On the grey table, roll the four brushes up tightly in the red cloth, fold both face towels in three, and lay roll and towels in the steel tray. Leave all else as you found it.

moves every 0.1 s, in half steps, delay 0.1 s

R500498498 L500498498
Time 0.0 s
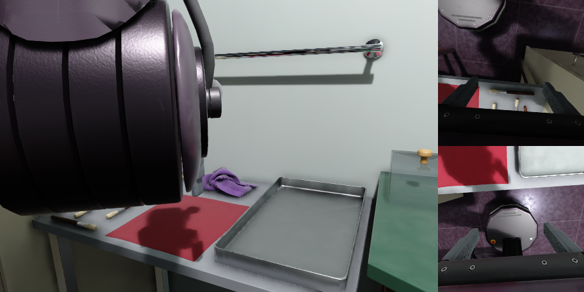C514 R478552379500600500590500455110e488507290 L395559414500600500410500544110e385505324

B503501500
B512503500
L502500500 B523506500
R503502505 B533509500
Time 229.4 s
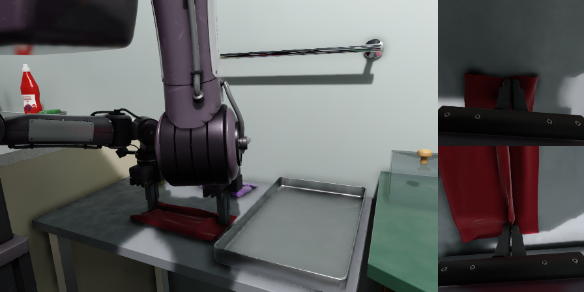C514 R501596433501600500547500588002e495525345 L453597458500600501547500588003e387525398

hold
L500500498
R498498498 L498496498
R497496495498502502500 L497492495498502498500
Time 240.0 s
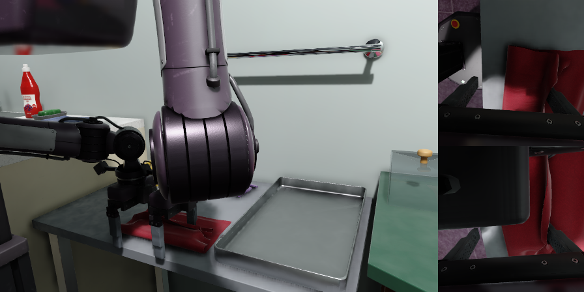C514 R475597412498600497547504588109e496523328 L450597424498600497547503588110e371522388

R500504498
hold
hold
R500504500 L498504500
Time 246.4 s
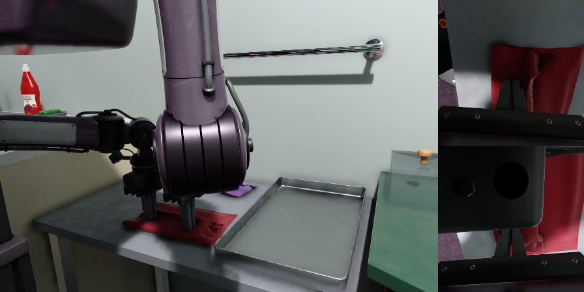C514 R480594423500600500547500588003e496524336 L456594436500600500547500588002e378524393

R492502483 L490504484
R492502483 L489502480
R492502481 L489504478
R490502482 L489504480
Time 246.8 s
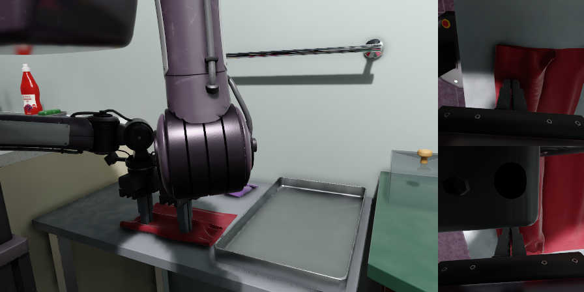C514 R479594420500600500547500588003e496524333 L454594432500600500547500588002e375524391

R493502487
L496504493
hold
hold
R499502494 L494504493
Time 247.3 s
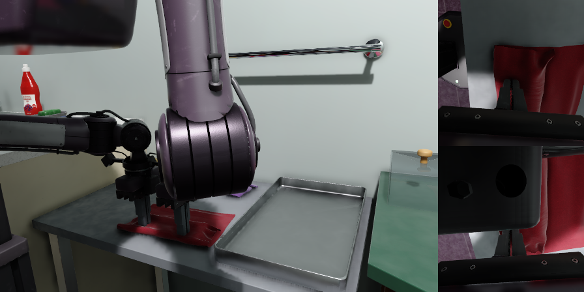C514 R478594418500600500547500588003e497524332 L453594431500600501547499588002e373523391

R496502491 L494502489
R495502487 L493502487
R495502487 L493504487
R495502489 L493504487
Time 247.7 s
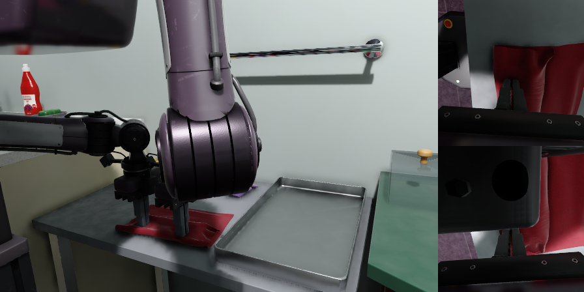C514 R477594417500600500547500588003e497523331 L452594429500600500547500588002e372523391

R494502489 L493502487
R493502487 L493502487
R495502487 L493504487
R495502487 L493502485
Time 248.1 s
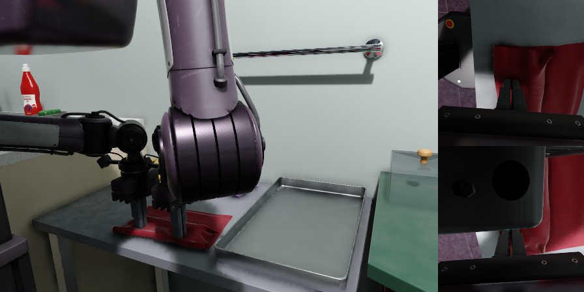C514 R476594415500600500547500588003e498523329 L451594428500600500547500588002e371522390

R493502487 L491502486
R493502487 L493502487
R495502489 L493502487
R496502491 L494502489
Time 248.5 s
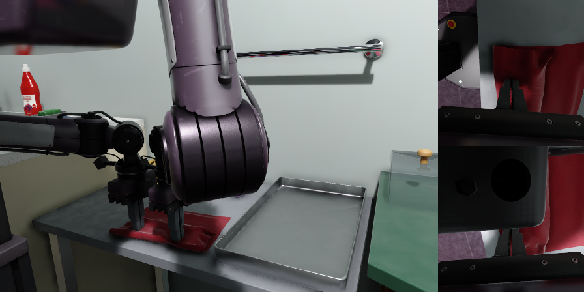C514 R475594412500600500547500588003e499522327 L450594425500600500547500588002e369522390

hold
R499502496500500500500
hold
hold
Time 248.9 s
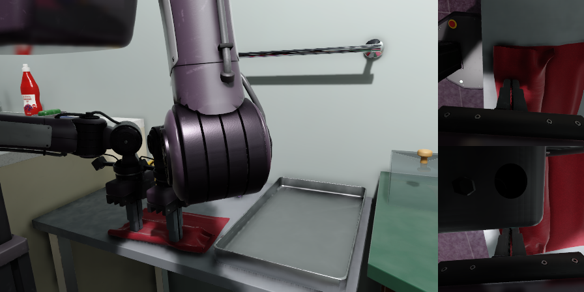C514 R474594411500600500547500588003e500522327 L450594424500600500547500588002e368522390

R500502498500500500500
hold
R500496498 L497496497
R500486498 L497488497
R500484498 L500486498
hold
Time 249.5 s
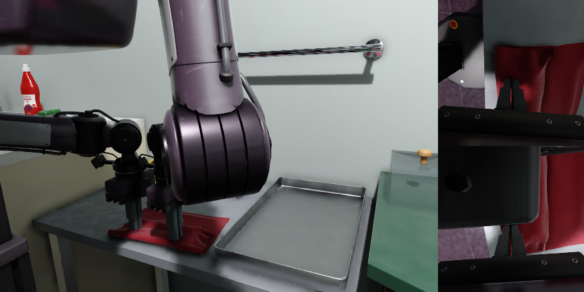C514 R474592411500600500547500588003e499522326 L449593424500600500547500588002e368521389

L500498498
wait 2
R503490505500494500500 L500488500500494500500
R510474516500484500540 L503474503500482498540
R511474520500484500540 L503474505500482498540
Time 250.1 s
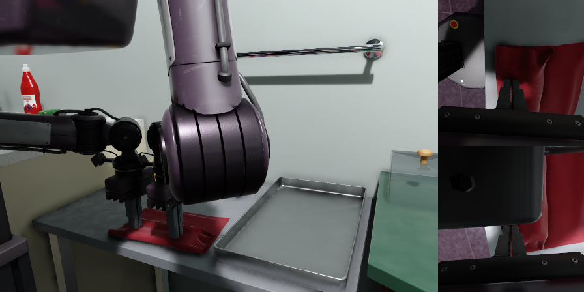C514 R475591412500600500545500589003e499522326 L450591424500600500546500589002e368521389

R505486515500492500540 L504486507500492500540
R504496509500498500540 L504494507500498500540
R504498509500500500540 L504498507500500500540
R504498507500500500540 L504500507502500500540
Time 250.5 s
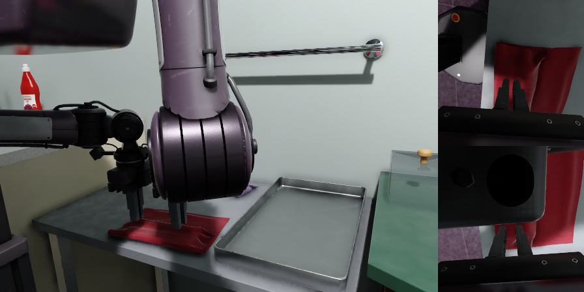C514 R476588415500600500539500592022e496523328 L450588426501600500538500592013e369522387

R501498506500500500540 L502498508502500500540
R501498504500500500540 L501498504500500500540
R500498502500500500540 L501498504500500500540
R500502502500500500540 L501502504500500500540
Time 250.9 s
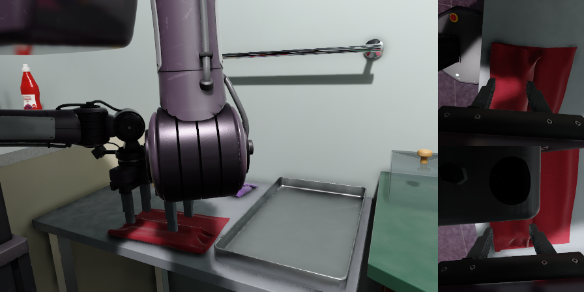C514 R477588417500600500539500592061e495523330 L451587427501600500538499592052e370522388

R500506502500500500527 L502506502500500500537
R500510500 L502510502
R500514500 L500514500
R500516500 L498516500
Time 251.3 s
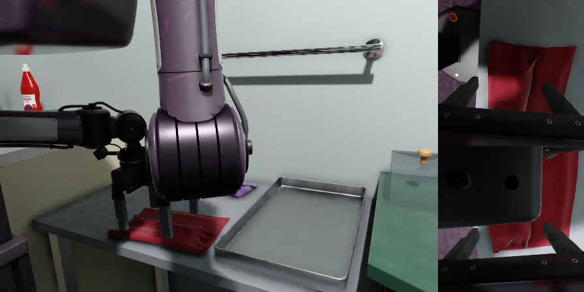C514 R477588418500600500539500592110e495523331 L452588428501600500538500592109e371522388

R500516500 L500518500
R500518500 L500518500
R500520500 L500518500
R500520500 L500520498
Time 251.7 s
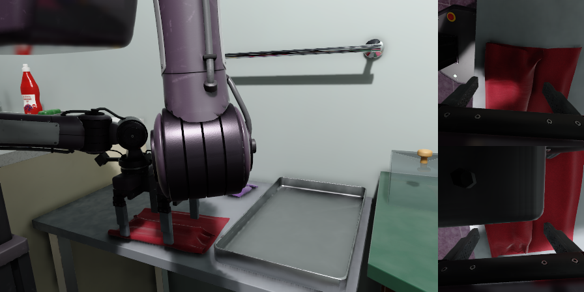C514 R477593418500600500539501592110e496524332 L452593429500600500538500592110e372522389

R500520498 L500520498
R500514498 L498516498
R500506498
hold
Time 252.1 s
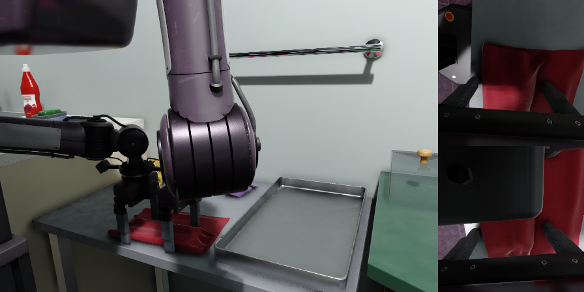C514 R478597418500600500539501592110e497524333 L452597429500600500538500592110e372523390

hold
R499500496502498500494 L499500496500500502493
R497500495502498500487 L499500494500500502487
R496498493 L498498492
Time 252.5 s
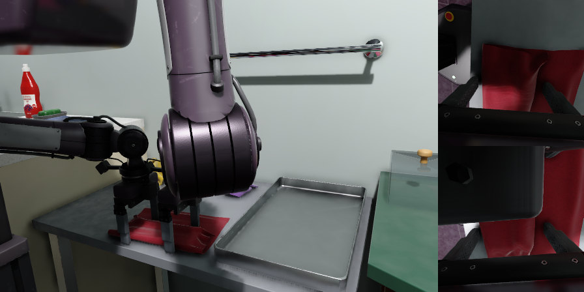C514 R478597418500600500538500592110e498524332 L451597429500600500538500592110e372523390

R496498491500500500480 L498498492500500500482
R496500491 L496500491
R496500491500500500488 L496500491500500500493
R496500491 L496500493
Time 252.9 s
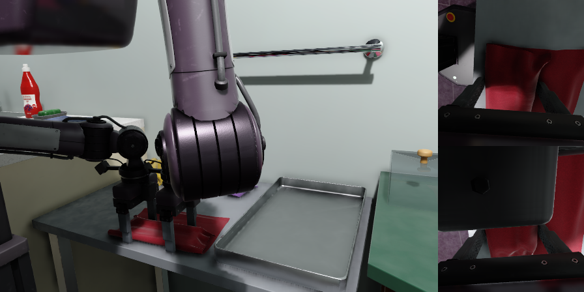C514 R477597416500600500538500593090e499523331 L451597427500600500538500592090e371523391

R496500491500500500493 L496498493500500500494
R498498492 L496498491
R498498492500500500493 L496500491500500500493
R496500493 L496500491
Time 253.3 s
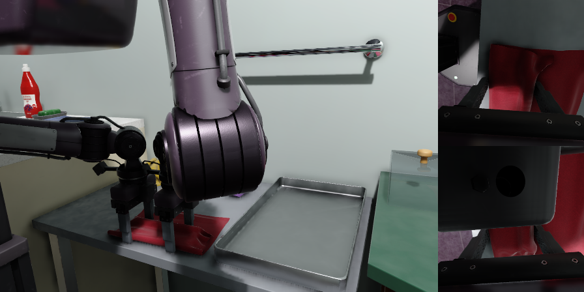C514 R476597415500600500538500593077e499523330 L450597426499600500538500592077e370522390

R496500493 L496498493
hold
hold
L500500498
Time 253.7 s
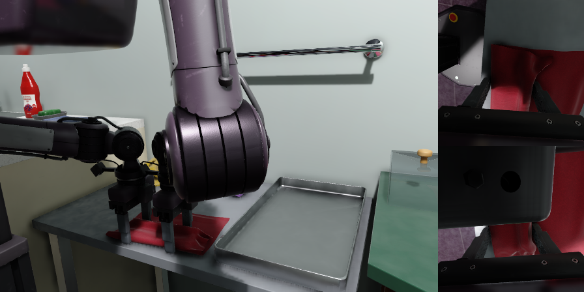C514 R476597414500600500538500593070e499523329 L450597424500600500538500592070e369522390

hold
R498498498500500500496 L500500498500500500496
R497498495 L499500496
R496498493500500498490 L499500494500502498492
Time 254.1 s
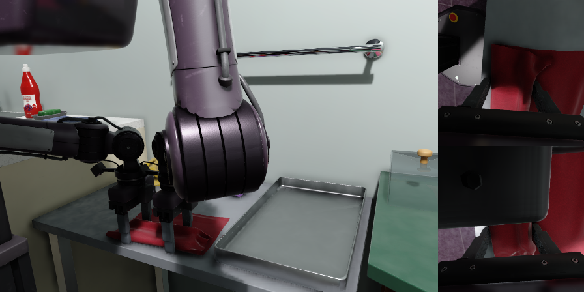C514 R476597414500600500538500593070e499523329 L450597424500600500538500592070e369522390

R499500494500500498490 L497498495
R499500496500500500494 L497498495500500500496
R497500495 L497500495
R497498495500500500493 L497500495500500500496
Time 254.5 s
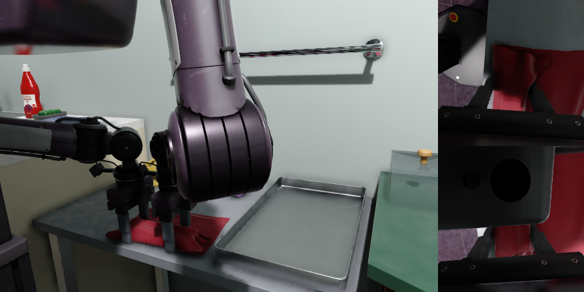C514 R475597413500600500538500593060e500523329 L449597423500600500539500592058e368522389

R499498494
R498500492500500500496 L499498494502500500496
R496500493 L499500494
R497498495502500500496 L497500495500500500496
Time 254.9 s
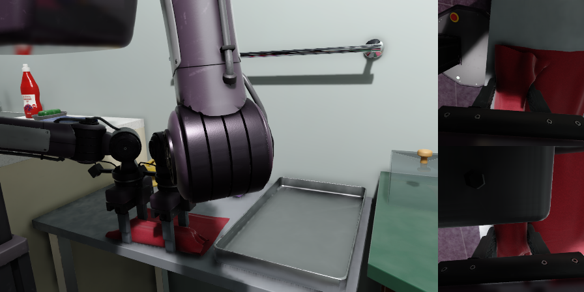C514 R475597412500600500538500593049e500522328 L449597422500600500539500592050e367521390

R497498495 L497498495
L499498494
hold
R500500498
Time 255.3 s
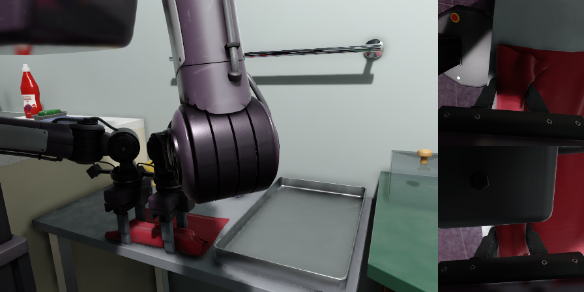C514 R474597411500600501538499593045e501522327 L449597421500600500539500592046e367521390

hold
hold
R499500496498502500496 L499498496500500500496
R497500495498502500491 L497498495500498500490
R497500495 L497500495500498500490
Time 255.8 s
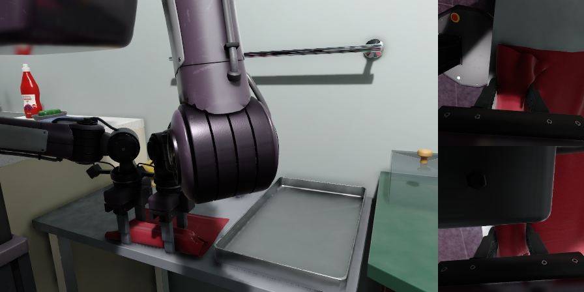C514 R474597411500600500538500592046e501522327 L449597421500600500539500592046e367521390

R499498494500500500490 L499500494500500500490
R499500494500500500497 L499500494
R499500496 L497498495500500500494
hold
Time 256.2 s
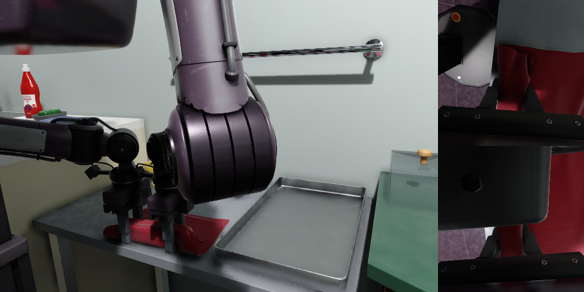C514 R474597410500600500539500592033e501522327 L448597420500600500538500592036e366521390

hold
R498498498
hold
hold
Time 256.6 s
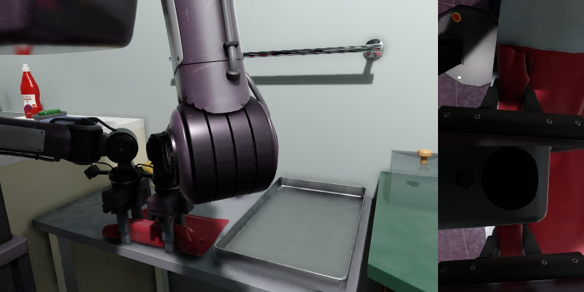C514 R474597409500600500539500592033e501522326 L448597420500600500538500593033e366521389

hold
hold
hold
R500500498 L500502498
R500502498498500500500 L500504498498500500500
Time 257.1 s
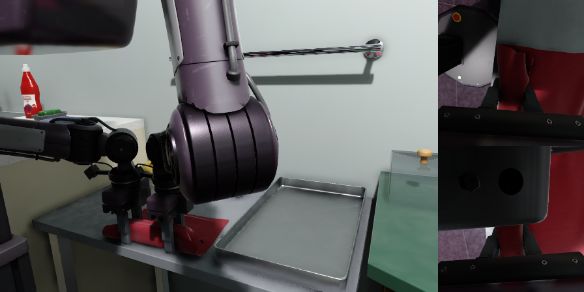C514 R474597409500600500539500592033e501522326 L448597420500600500538500593033e366521389

R500504498497498503500 L500504498
R500504498497498503503 L500504498498500500504
R502504500 L500504502496502501500
R503504505498500500506 L503502505497502503506
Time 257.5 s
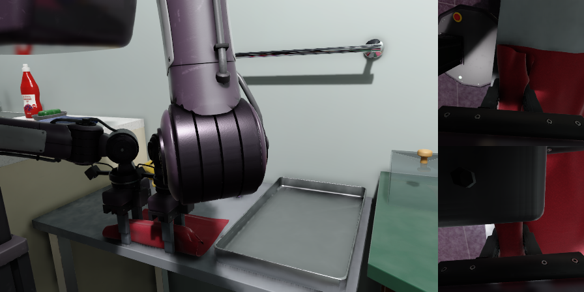C514 R474598409499600498538502593033e499522327 L448598420500600499538501592033e367521389

R506504509 L504502509498500502500
R506502511498500500503 L505502511498500500504
R505502511 L503502512
R505502511500500500503 L502502510
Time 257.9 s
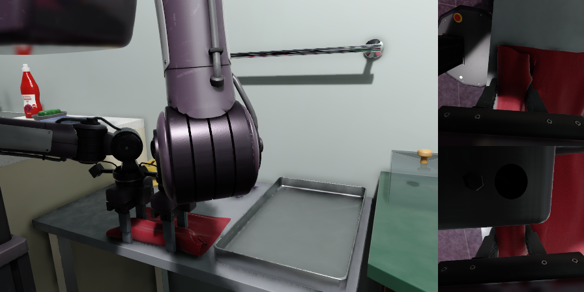C514 R475598411499600497538503593042e498523328 L449597422499600497539503592043e369522388

R504502509 L503502512
R504502509500500500503 L505500511500500500505
R505502511 L505500511
R506502511498500500504 L505500511500500500503
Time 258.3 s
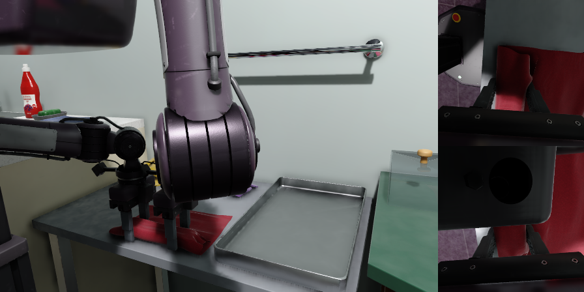C514 R476598414499600497538503593047e497523330 L450597424499600497539503592047e371522388

R506502509 L504502509
R504502509500500500503 L502502510500500500503
R504500509 L502504510
R504498509 L504504509
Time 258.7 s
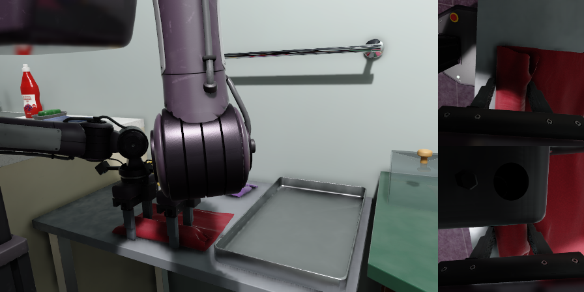C514 R477598416499600497538503593054e496524332 L451597427499600497539503592053e373523388

R504498507 L501504506
hold
L498504500
hold
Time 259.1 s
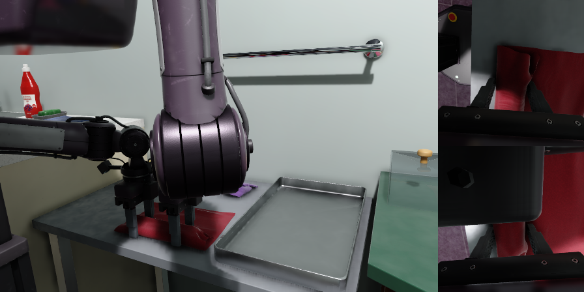C514 R478597418499600497538503592054e495524334 L452597428499600497539503592053e374523389

hold
R500498498 L498500498
R500496498 L498496498
L500496498
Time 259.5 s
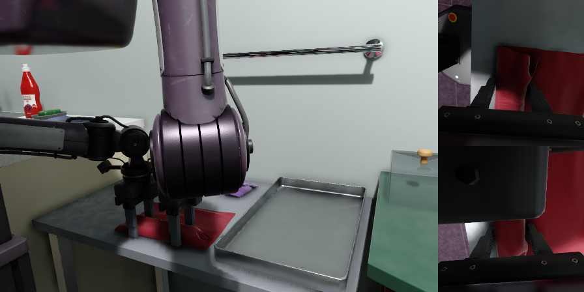C514 R477597418499600497538503593054e495524333 L451597429499600497539503592053e374523389

hold
hold
R498500498504500499496 L498498498504498499497
R498500498505502497493 L497500497506498499500
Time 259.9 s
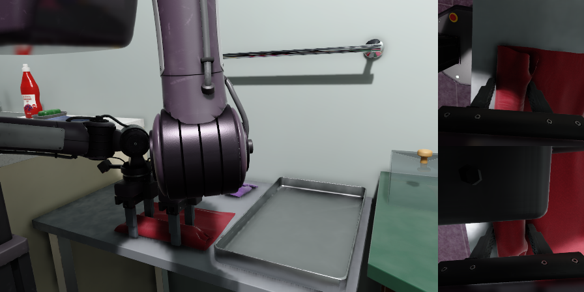C514 R477597418499600497538503593054e495524333 L452597428499600497539503592053e374523389

R497500497
R497500497502500500493 L499500494502500500500
R499500494 L499498494502500500491
R499498494500500500497 L497500495500500500490
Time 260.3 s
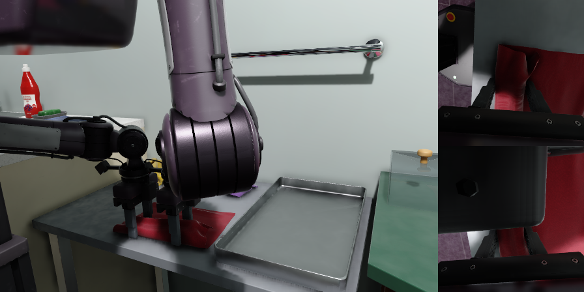C514 R477597417500600500538500592044e498524332 L451597428500600500538500593050e372523390

R499498496
R499502496500500500494 L497502495500500500494
R499502494 L496502493
R496502493500500500490 L496502493500500500490
